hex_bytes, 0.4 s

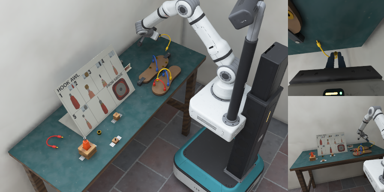R 55 1408 1803, 40 74 54, -79 -2 62, 11. Base. Camera 1486, -1 73 68, 100 2 0

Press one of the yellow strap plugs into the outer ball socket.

96278297A87E809871FED800800800
